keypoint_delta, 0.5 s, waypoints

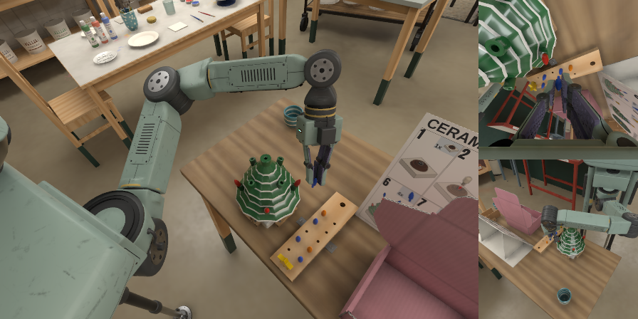R 125 508 339, -4 90 -43, 97 13 18, 11. Base. Camera 650, -9 78 62, 99 11 0

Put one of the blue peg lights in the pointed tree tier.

R453456577479481480469487476 B500500500
